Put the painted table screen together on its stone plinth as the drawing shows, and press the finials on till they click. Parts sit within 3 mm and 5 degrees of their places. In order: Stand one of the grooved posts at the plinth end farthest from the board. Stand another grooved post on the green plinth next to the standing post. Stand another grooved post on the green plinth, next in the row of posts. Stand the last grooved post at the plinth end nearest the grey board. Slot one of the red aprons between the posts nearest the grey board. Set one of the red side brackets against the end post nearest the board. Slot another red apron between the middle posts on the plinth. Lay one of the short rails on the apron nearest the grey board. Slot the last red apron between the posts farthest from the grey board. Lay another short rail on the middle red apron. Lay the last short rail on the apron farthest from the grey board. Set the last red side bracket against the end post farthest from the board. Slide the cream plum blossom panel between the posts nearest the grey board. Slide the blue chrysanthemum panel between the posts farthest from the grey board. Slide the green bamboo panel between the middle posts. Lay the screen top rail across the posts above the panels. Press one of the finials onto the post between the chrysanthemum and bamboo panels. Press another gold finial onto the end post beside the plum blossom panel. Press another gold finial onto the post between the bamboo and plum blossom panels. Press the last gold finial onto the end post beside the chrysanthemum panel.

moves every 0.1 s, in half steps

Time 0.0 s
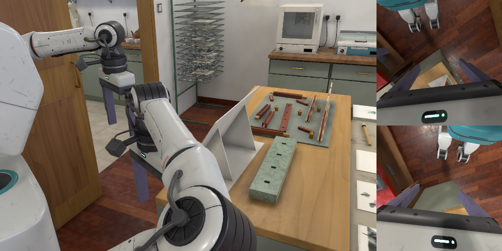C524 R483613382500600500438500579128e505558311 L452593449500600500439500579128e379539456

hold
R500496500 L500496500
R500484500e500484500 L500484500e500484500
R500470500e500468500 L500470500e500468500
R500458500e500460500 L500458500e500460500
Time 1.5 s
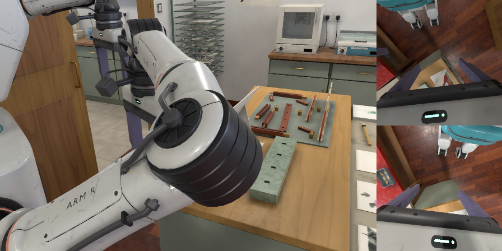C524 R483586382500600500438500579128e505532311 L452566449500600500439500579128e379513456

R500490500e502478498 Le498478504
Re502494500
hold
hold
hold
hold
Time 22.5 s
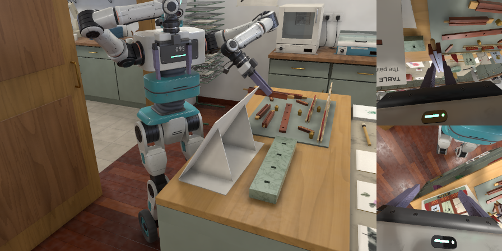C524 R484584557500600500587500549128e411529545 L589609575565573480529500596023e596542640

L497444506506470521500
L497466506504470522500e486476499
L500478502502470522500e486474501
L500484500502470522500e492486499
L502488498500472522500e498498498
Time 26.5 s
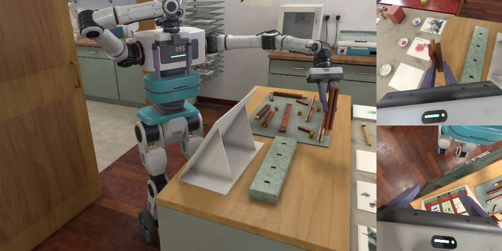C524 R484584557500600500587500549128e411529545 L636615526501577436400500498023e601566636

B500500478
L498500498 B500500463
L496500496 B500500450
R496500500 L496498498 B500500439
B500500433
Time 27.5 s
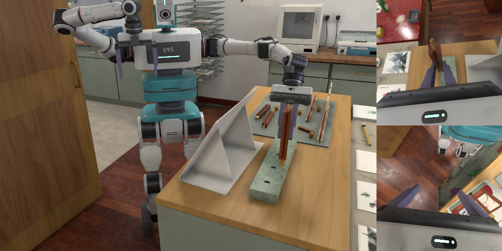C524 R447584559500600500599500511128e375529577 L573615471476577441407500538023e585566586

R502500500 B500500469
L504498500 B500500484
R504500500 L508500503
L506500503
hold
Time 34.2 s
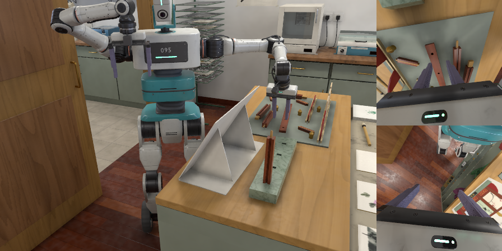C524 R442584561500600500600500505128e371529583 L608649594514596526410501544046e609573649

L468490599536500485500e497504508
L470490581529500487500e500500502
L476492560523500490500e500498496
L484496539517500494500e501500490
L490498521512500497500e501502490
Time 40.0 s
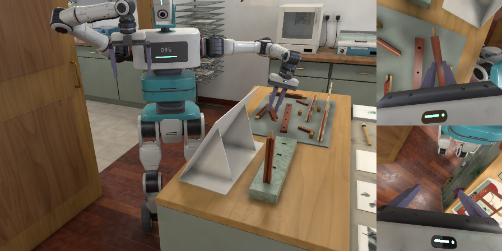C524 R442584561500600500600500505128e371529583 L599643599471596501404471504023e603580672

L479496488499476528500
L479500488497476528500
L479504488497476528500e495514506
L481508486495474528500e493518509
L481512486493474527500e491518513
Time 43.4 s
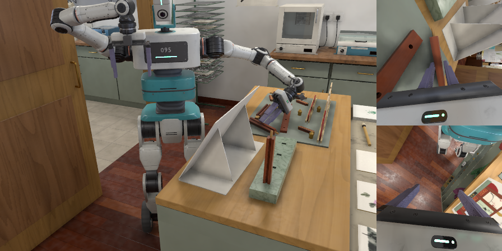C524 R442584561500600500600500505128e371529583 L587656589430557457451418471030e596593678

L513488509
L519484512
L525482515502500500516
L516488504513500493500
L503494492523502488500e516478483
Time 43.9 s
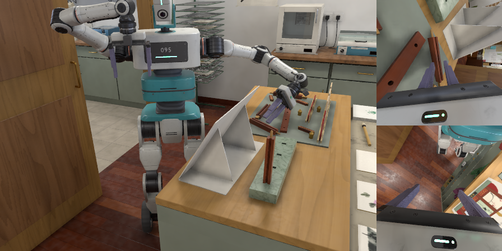C524 R442584561500600500600500505128e371529583 L592652592431560459449420467030e597590678

L497498488530502485500e523468474
L499498488532502483500e525464468
L497498492532504481500
L497496494532506481500
L494494495534506483500
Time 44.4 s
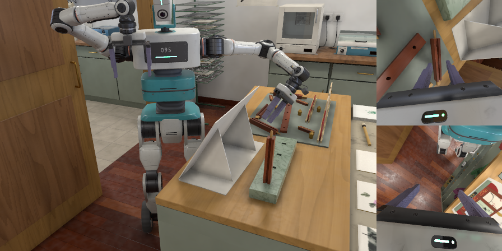C524 R442584561500600500600500505128e371529583 L591651589442580483436443449046e604581669

L494494495534508483500
L494494499532510483500
L494494501532510483500
L492494503532510483500
L491492505532512483500
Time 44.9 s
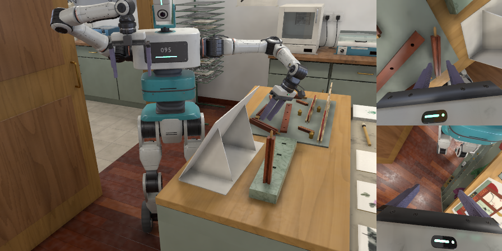C524 R442584561500600500600500505128e371529583 L589649589454588511425469441046e609575652

L491490507532514485500
L491490507532514485500
L491492507525512488500
L493494507519510492500
L495496508513506495500
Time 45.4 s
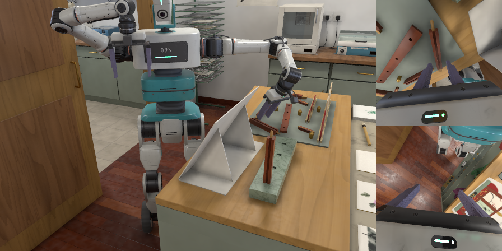C524 R442584561500600500600500505128e371529583 L587647591470586541416496447046e610572636

L498496504508504497500
hold
hold
hold
L500526502
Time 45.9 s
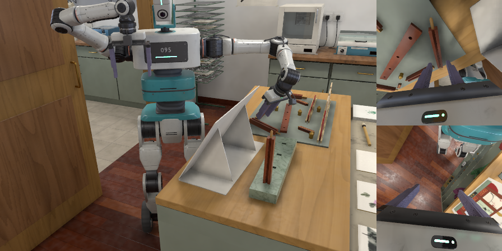C524 R442584561500600500600500505128e371529583 L586646591472585545415500448046e610572634

L500550502
L500554502
L500546500500500498460
L500530500500500498460
L500514500498500500460
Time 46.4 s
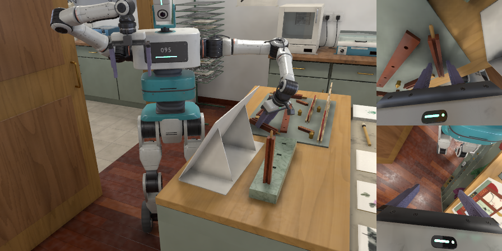C524 R442584561500600500600500505128e371529583 L586658592473585546414501448046e610573630

hold
L500502500500500500471
hold
hold
hold
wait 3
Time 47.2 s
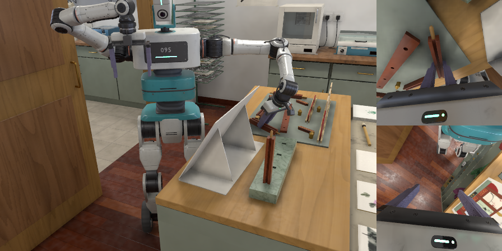C524 R442584561500600500600500505128e371529583 L586659592473585545415500448023e610573631

L503466494498500500500
L508432485496502498500
L521432456489510493500
L531450427481516488500
Re498500500 L535462411475518487500e495480465
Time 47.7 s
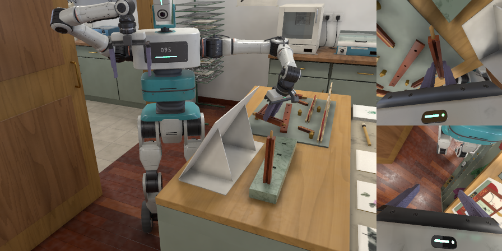C524 R442584561500600500600500505128e371529583 L591645580482591537410500455023e610572630

L533470409473518487500
L531472411471520487500
L525474412471520489500
L521474412471520489500
L519476415471520491500
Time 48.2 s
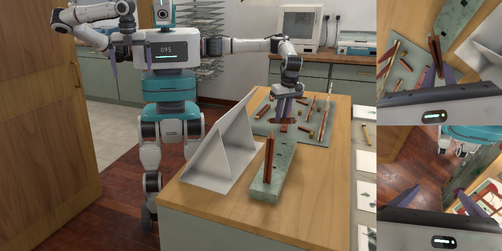C524 R442584561500600500600500505128e371529583 L599637555497599513404500473023e608568622

L512476417469518493500
L508478418469518493500
L506478422469520493500
L502480424468520495500
L495480425468520497500
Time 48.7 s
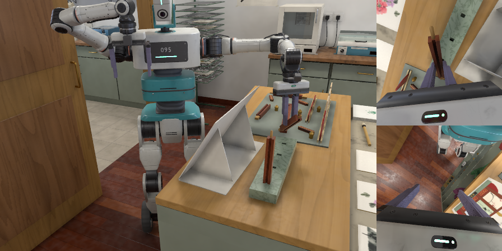C524 R442584561500600500600500505128e371529583 L600632533502599484400501491023e607567619

L493480429470520499500e498494496
L487480430470518501500e500494502
L485480432468518501500
L480484436468520501500
L476484437470520503500
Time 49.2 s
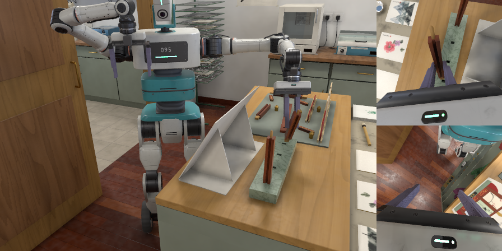C524 R442584561500600500600500505128e371529583 L596627514496590456401500510023e607566619

L472484439469518505500
L470484443469518505500
L465486446469520505500
L461486448469520507500
L457488449471520509500
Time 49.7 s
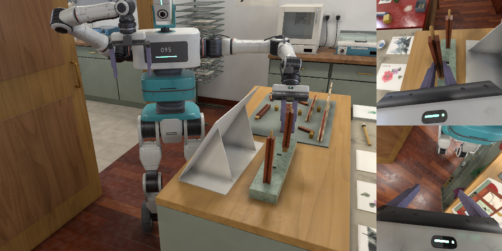C524 R442584561500600500600500505128e371529583 L587623499481573435404500528023e607569618

L454490453471520509500
L452490457473518511500
L455490463475516512500
L465492472481512508500
L478496484487508505500
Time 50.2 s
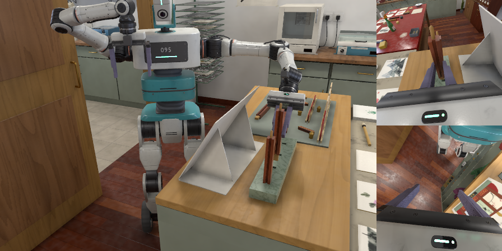C524 R442584561500600500600500505128e371529583 L575621489465555424409500542023e606573614

L485498490494506503500
L490498495496502502500
hold
hold
hold
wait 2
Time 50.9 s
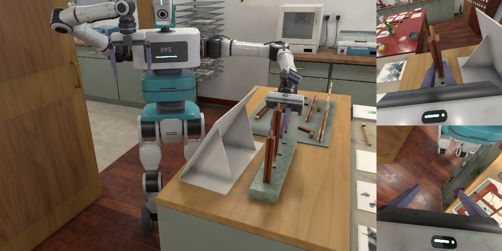C524 R442584561500600500600500505128e371529583 L574620488463553423410500543023e606574613

L505514509
L509528515
L507534513
L501530506
L500524502
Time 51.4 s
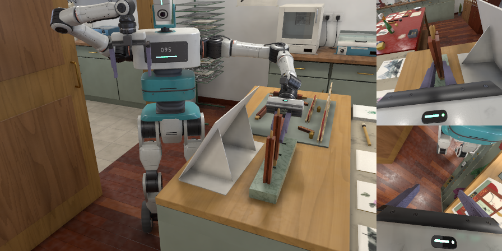C524 R442584561500600500600500505128e371529583 L575626490463553423410500543023e606576615

L500516500
L500512500
L500512500
L500510500
hold
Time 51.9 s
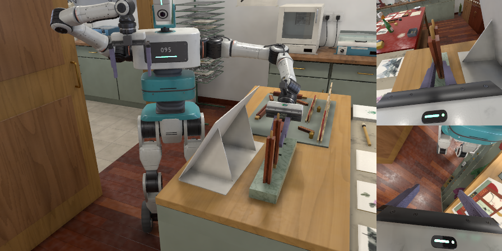C524 R442584561500600500600500505128e371529583 L575631490463553423410500543023e606578615

hold
hold
L500516502500502500500
L500530500500502500517
L500528500
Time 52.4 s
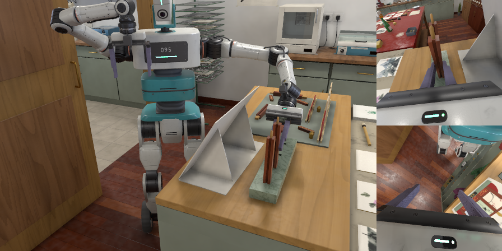C524 R442584561500600500600500505128e371529583 L575635490463553424410500544023e605579614

L500514500
hold
L500502502
hold
hold
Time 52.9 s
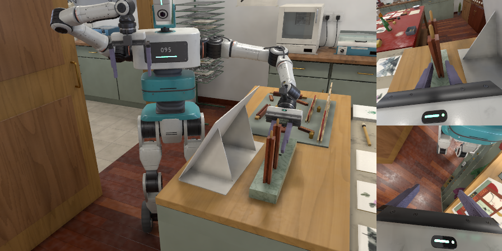C524 R442584561500600500600500505128e371529583 L575636490463553424410500544040e605580614

hold
hold
L515480528
L535460556500498500506
L558450560504490498500
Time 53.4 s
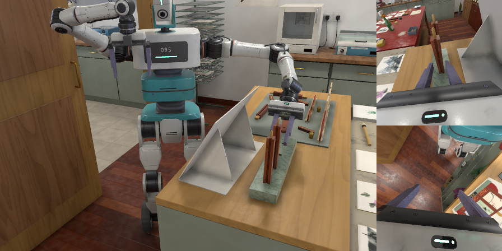C524 R442584561500600500600500505128e371529583 L580630498464553423409501542040e608577621

L577452550508482497500
L590460543510476497500
L596466546512470497500
L593468556514468497500
L588474565514466497500
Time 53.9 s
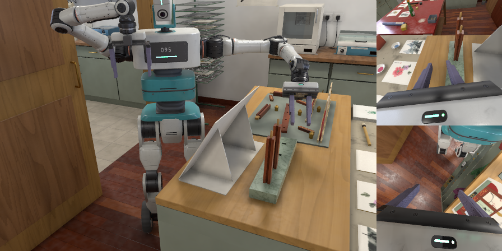C524 R442584561500600500600500505128e371529583 L605620512486563423402500517046e610572637

L579482578514466497500
L565490589514468499500e495500572
Re502506500 L551500598514470501500e490504577
L540508604512472501500e486502581
L534514606512476501500e482498583
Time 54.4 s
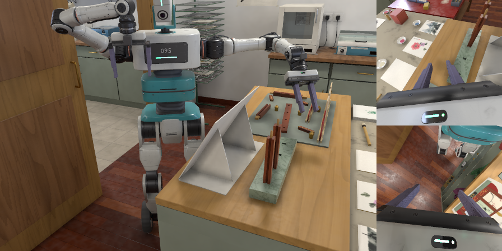C524 R442584561500600500600500505128e371530583 L621619539508572431401500488046e608572658

L534520604512478501500e478498576
L538524602510478501500e473498574
L540528601510480503500e469496569
L542530601510480503500e468496563
L544530599510480503500e466496559
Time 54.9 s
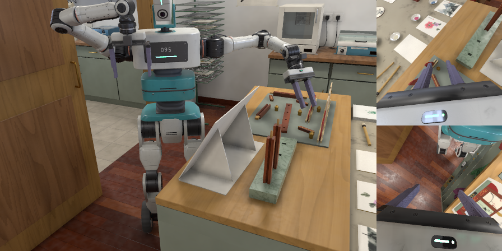C524 R442584561500600500600500505128e371529583 L631626567520578441405500468046e600571678

L545532597508482503500e464496555
L547534595508482503500e467496545
L549534595508482505500e468496541
L549534595508482505500e470498535
L551536596508482503500e471500533
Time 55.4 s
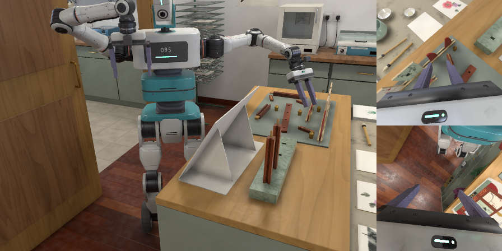C524 R442584561500600500600500505128e371529583 L645635594527582450412500452046e590570691

L549534589508484503500e475504528
L543530577506486503500
L532524560504488502500
L517512534
L505504511502498500500
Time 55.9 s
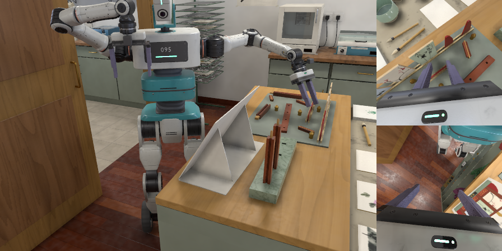C524 R442584561500600500600500505128e371529583 L653641610530584455417500444046e585571696

hold
hold
B500500501
B500500508
B500500521
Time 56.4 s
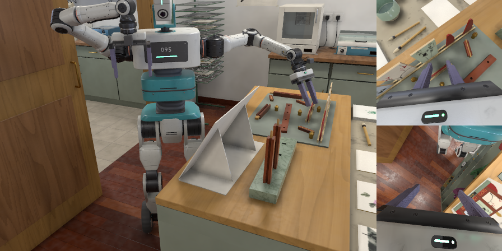C524 R442584560500600500600500506128e371529582 L653641611530585456418500443046e585571697

L502500502 B500500537
R502500500 B500500550
B500500560
R502500500 L500500502 B500500566
B500500569
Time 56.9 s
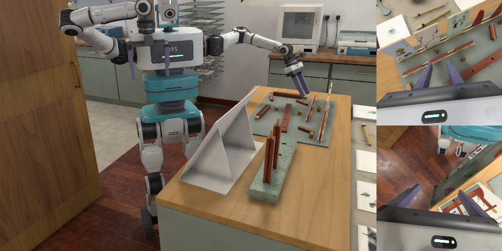C524 R463584556500600500596500528128e387529563 L657641653539585464433500426046e573571718

B500500568
B500500564
B500500556
B500500545
B500500532
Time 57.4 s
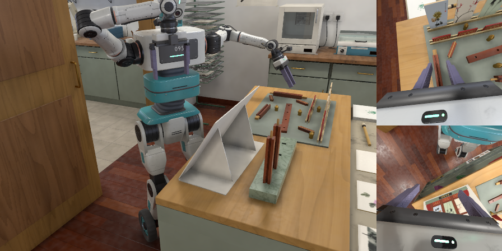C524 R483584557500600500588500548128e409529546 L652641693546585473450500413046e555571740

L500500498 B500500517
R498500500 L500500496
L500500496
hold
R500500500
hold
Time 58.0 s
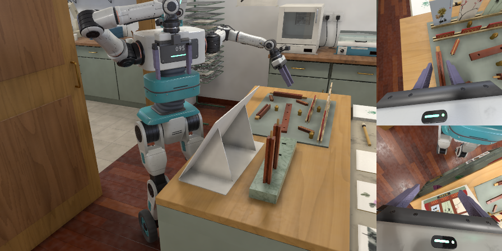C524 R485584557500600500587500549128e411529545 L652641695546585474451500413046e552571742

hold
L498512500
L496524502
L498522502
L500514502
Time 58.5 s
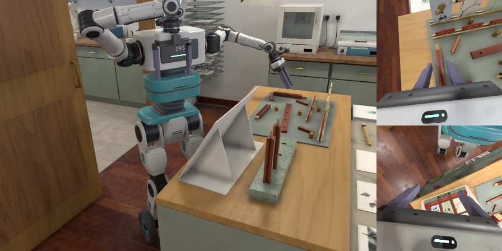C524 R485584557500600500587500549128e411529545 L651645695546585474451500413046e552571742

L500508500
hold
L500502500
hold
hold
hold
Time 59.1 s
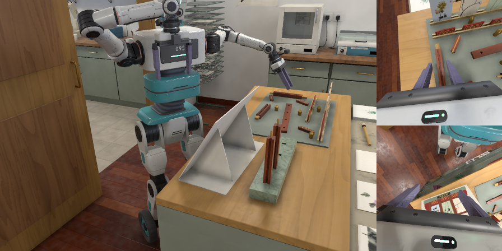C524 R485584557500600500587500549128e411529545 L651646695546585474451500413046e553572742

L500524498500498500500
L500548498
L500554500500498500500e508518497
L498546500500498500460e506522497
L500530500500500500460e504510498
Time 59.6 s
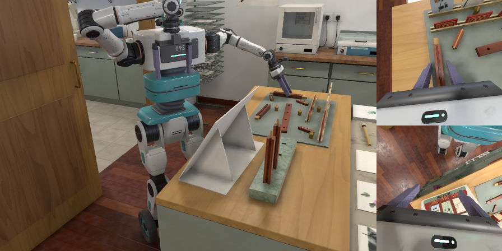C524 R485584557500600500587500549128e411529544 L651658695547585475453500412046e555575741

L500514500500500500460e504504498
L500504500502500500462e500504500
L500500500e500500500
L500500500500500500500e500500500
Le500498500
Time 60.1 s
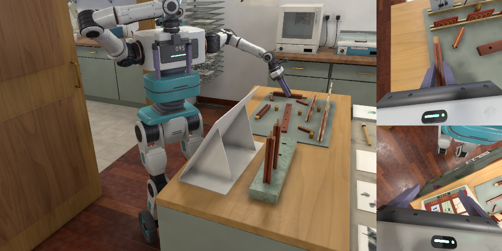C524 R485584557500600500587500549128e411529545 L651659695547585475453500412023e555576741

hold
hold
hold
hold
L499468494502496504500
L497440488503490508500
